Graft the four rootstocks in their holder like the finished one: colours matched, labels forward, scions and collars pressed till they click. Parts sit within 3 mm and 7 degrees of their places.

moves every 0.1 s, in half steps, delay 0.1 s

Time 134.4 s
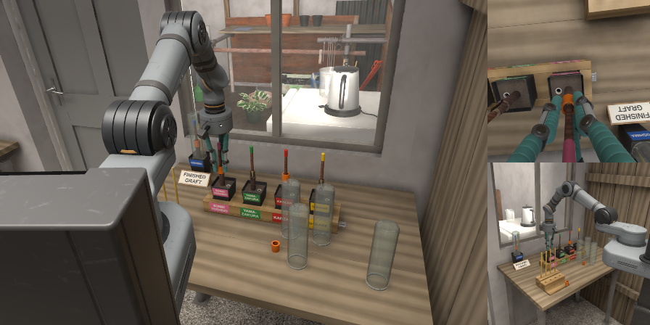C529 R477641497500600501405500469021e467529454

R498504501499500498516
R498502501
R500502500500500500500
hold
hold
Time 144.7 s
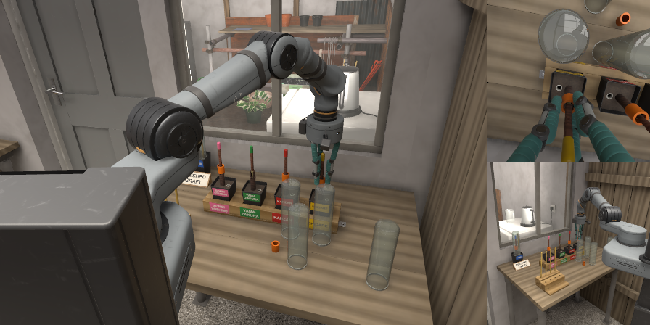C529 R555640470501600501416501446021e516540435

R500506500498500501516
R500504500
R500502500
hold
hold
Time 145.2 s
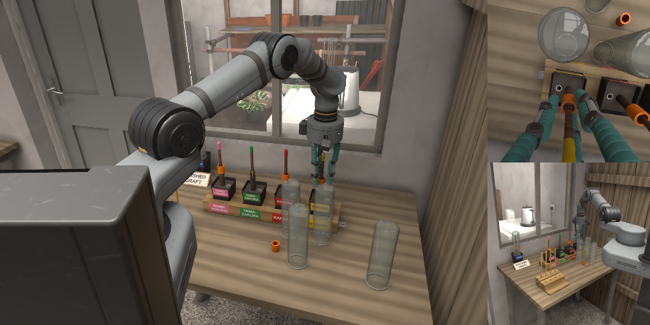C529 R555641470500600500416500446035e516539435

hold
R500496500
R500474500
R500446500
R500414500500498500503
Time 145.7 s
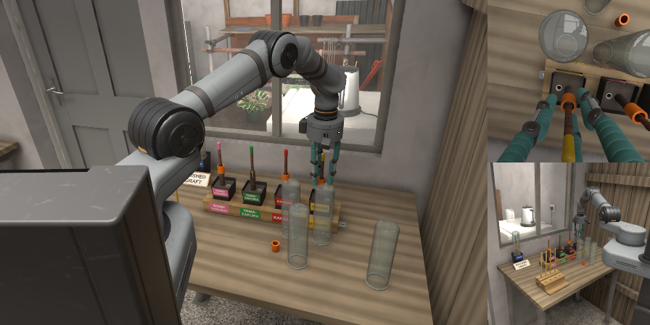C529 R555639470500600500416500446037e516538434

R498394497e479446483
R490392490
R478404484
R464432470499496498500
R450458458498494497500
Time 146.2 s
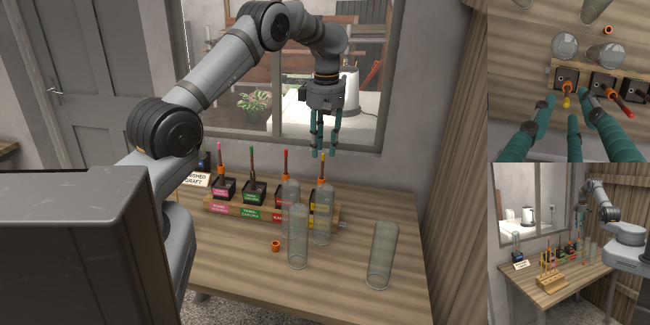C529 R553613468501600501417501445040e510522430

R431486444496494495500
R420512436495492496500
R415534429495492496500
R419548429496492495500
R424564435496492495500
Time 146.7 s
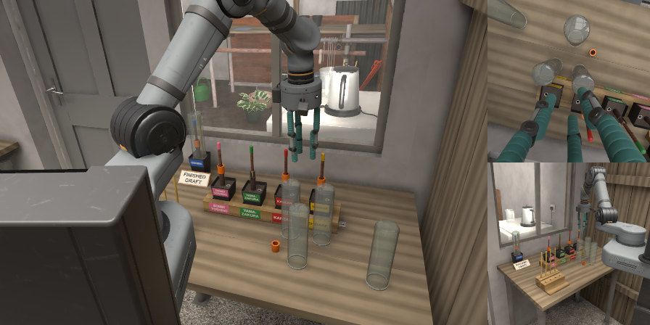C529 R535611453505600499421503439040e493506421

R433576443496494498500
R446590456496496498500
R463600468496496498500
R479610483
R491614492
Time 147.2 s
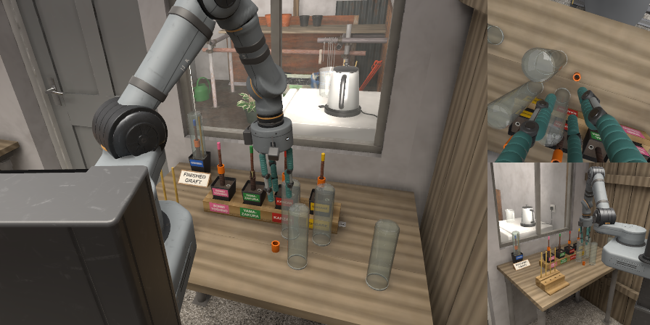C529 R519633439508600497424505435040e488509422

R498616497
R500612500
R501586502
R501558502
R503526500
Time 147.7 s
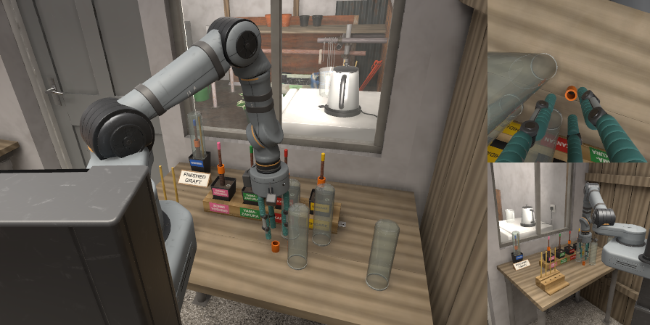C529 R517662438508600497424504435040e496533430

hold
hold
R500500500
R500504500
R500520503
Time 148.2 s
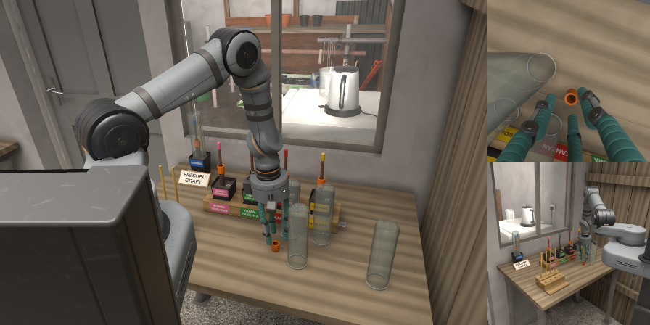C529 R517666438508600497424504435040e496536430

R498536504
R498540504
R500534503500500500460
R501522502
hold
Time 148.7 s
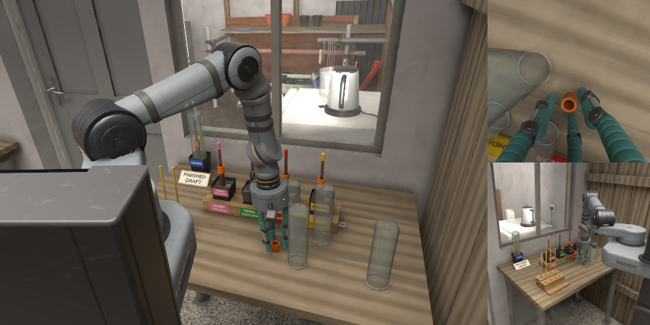C529 R517674439508600497424504435040e496544431

R500502500
hold
hold
hold
hold
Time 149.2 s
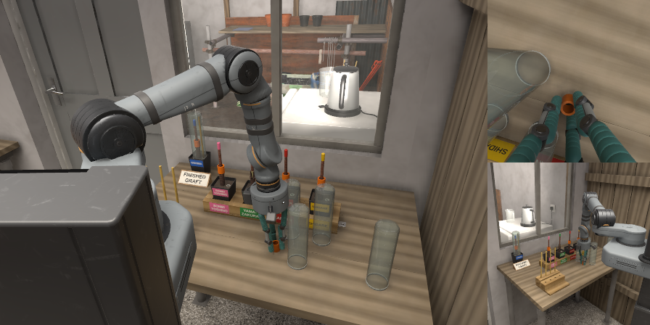C529 R517675439508600497424504435022e496545431

hold
R500472500
R500440500
R498408504e487414493
R496390511
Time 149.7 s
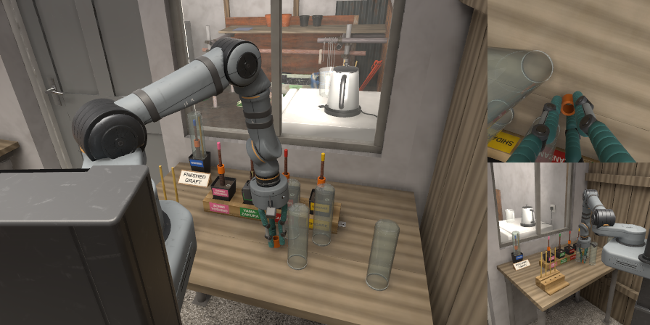C529 R517669439509600497424505435021e495539430

R491384525500500503500
R488386537
R485392549501500504500
R481398563502500506500
R478406576
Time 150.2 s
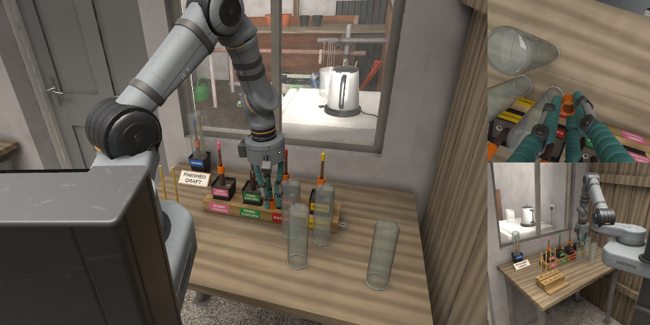C529 R515639446508600497424504435021e487514428

R475414585501500504500
R475420595502500506500
R473426599502500506500
R470434602502500506500
R470440602504500505500
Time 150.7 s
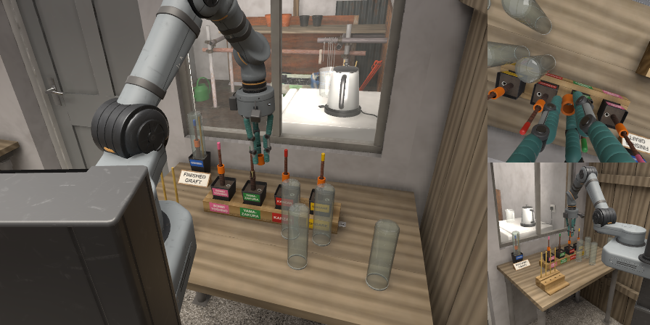C529 R508615469504600498424502435021e478507431

R475454582504500505500
R483472556
R493486531502500503500
hold
hold
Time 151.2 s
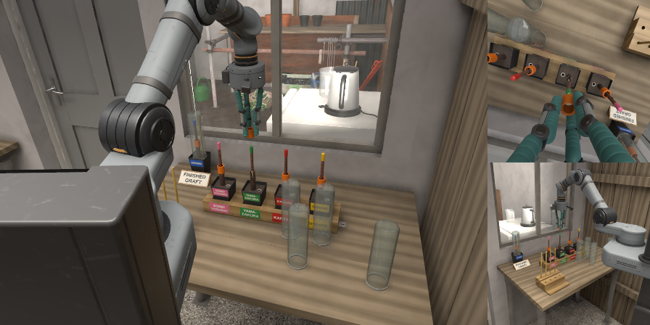C529 R503605488500600499424500435021e477512439

R500500500
hold
hold
hold
R501500502
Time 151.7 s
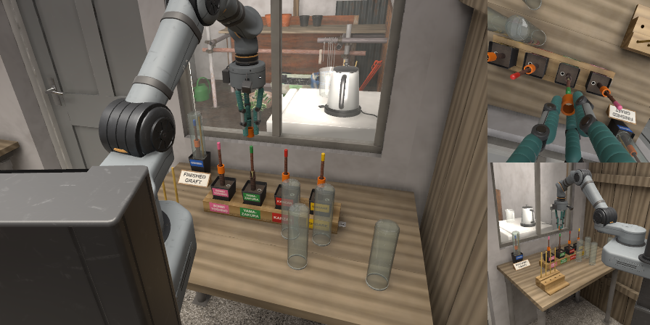C529 R503605488500600500424500435021e477512439

hold
hold
hold
R500518500
R500540500
R500564500
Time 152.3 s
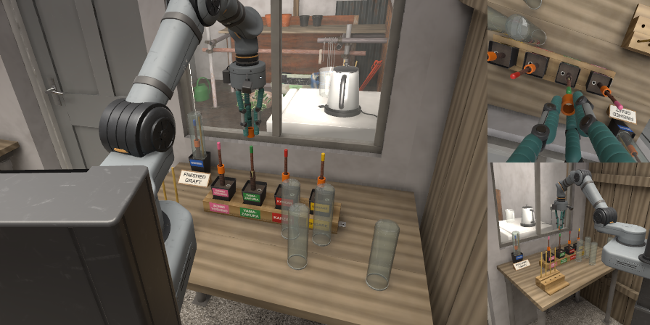C529 R503606488500600500424500435021e477512439

R500578500
R500586500
R498588501
R500572500
R500552500
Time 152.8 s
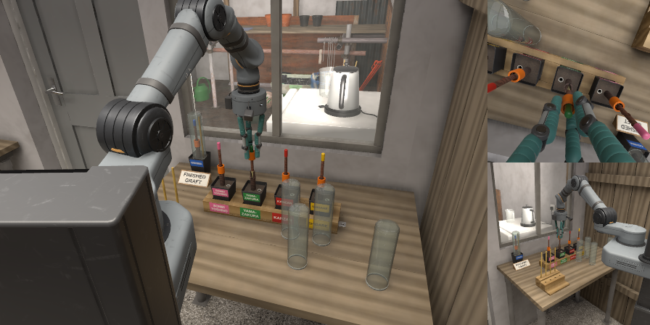C529 R503627488500600499424499435021e479521445

R500534500
R500524500
R500514500
hold
hold
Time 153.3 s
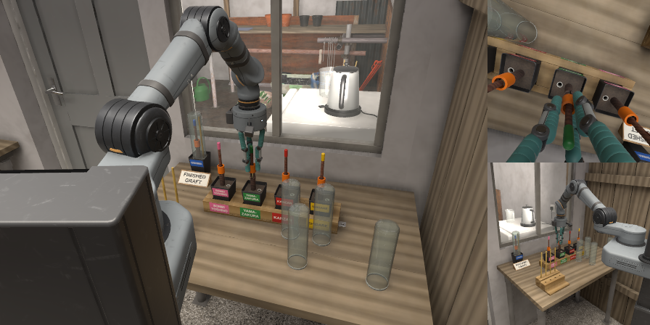C529 R503637488500600500424500435021e481526447

hold
hold
R500514500
R500526500
R501528502
R501520502
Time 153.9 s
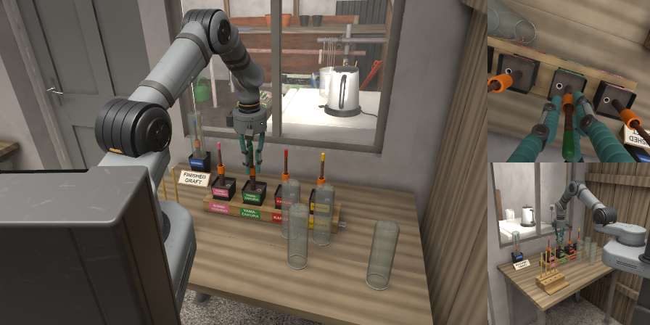C529 R503640488500600500424500435021e481528448

R500516500
R500522500
hold
hold
R500512500
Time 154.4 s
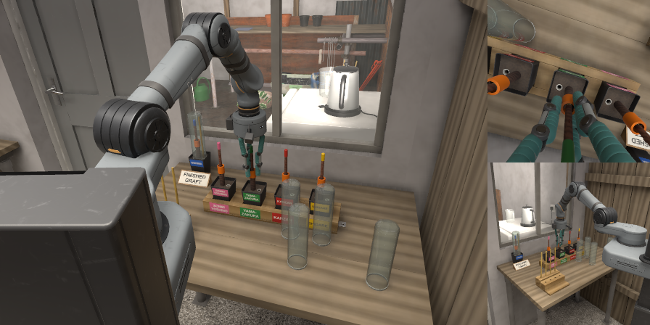C529 R503641488501600500424501435021e481530449

R500504500500500500516
R500502500
hold
hold
R500494500
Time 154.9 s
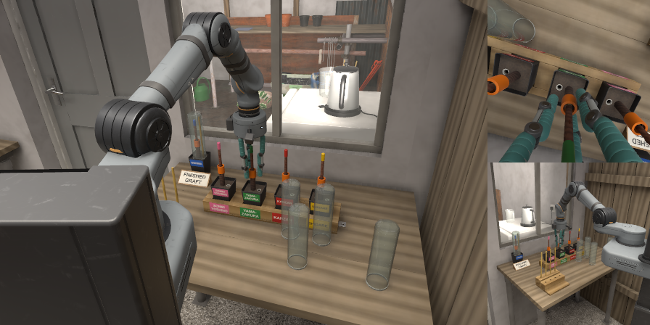C529 R503642488501600500424501435037e481529448

R501470502
R500442500500498500487e488468484
R499408498e483452475
R496386498
R489384496498502501500
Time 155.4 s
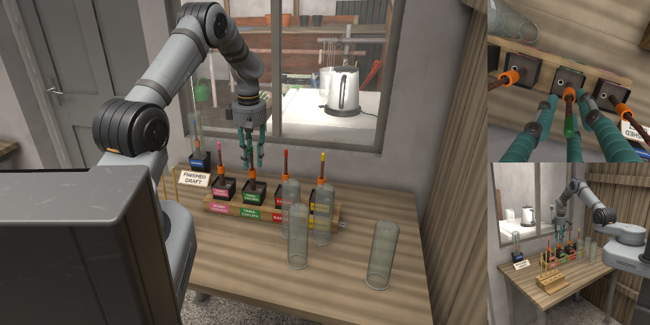C529 R503630488501600501425501434031e479522445

R484394492
R469412486
R452430481
R432452474497498502500
R419474467
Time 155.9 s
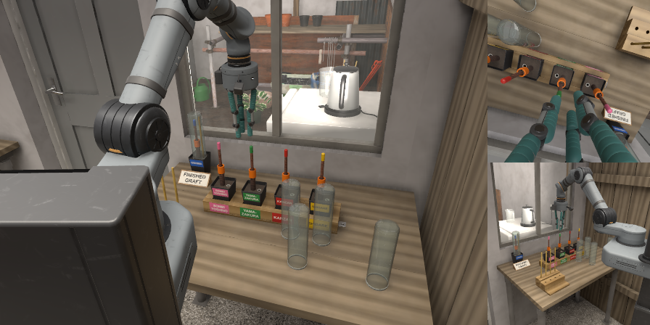C529 R496603485500600501424501435024e471508436

R405496462496500501500
R396512457
R392528455497500502500
R390538456497500502500
R396546457497502502500
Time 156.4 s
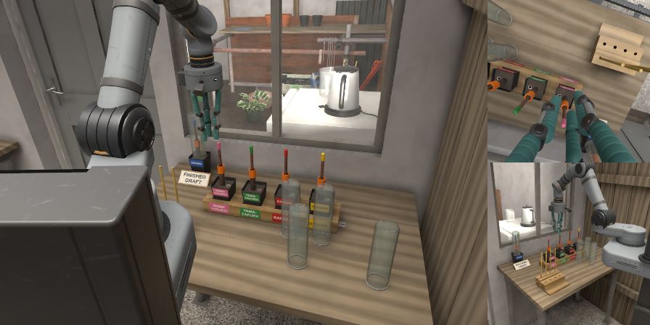C529 R470603475499600499425499434024e455499427

R400548459497500502500
R421540467
R446526479498500501500
R474514490
hold
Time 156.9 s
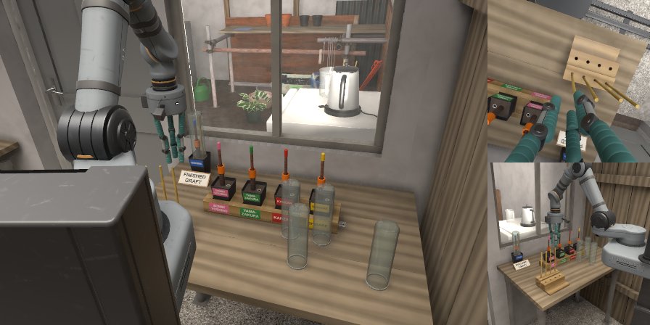C529 R447614466498600497424497435024e441499426

R500500500498500501500
hold
R500500500
R500502500
R499514498
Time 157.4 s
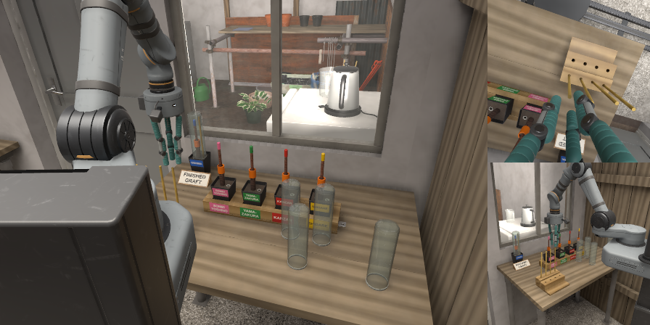C529 R446614465498600496424496435024e441499426

R496528495502500499500
R496542495
R496546495
R499538498e493522518
R502526499502500499482e495514509
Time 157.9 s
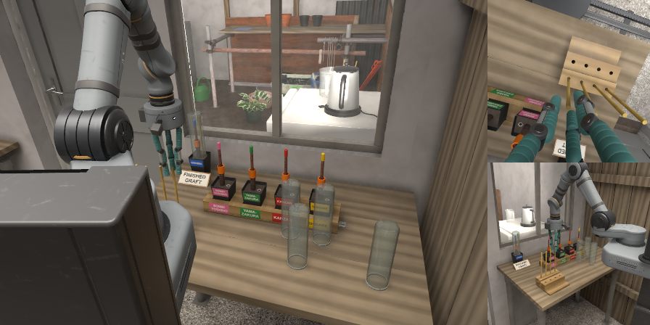C529 R445624464498600497424496435024e441502430

R499512498
R500506500
hold
hold
hold
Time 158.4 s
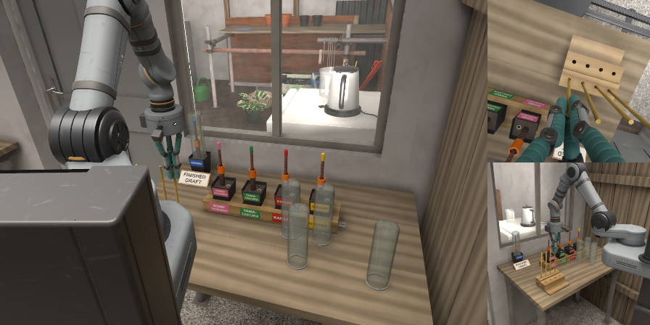C529 R445626464499600497424497435006e440505432

R500472500
R501440502
R504414502
R508402501
R530414502
